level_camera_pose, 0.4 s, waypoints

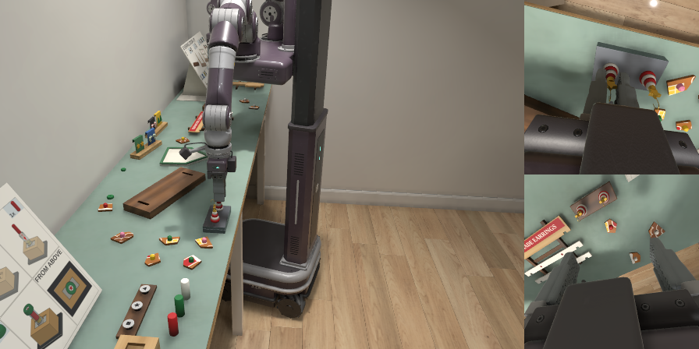R -198 456 2015, 0 100 0, 42 0 91, 94. L -110 609 1050, 0 100 -1, -5 -1 -100, 16. Base. Camera 678, 0 46 89, 100 -1 0
R451614754500600500542500591094 L472652513500600499495499400016 B500500500

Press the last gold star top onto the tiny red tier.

R450614753500600500542500591094 L472652513500600499495499400029
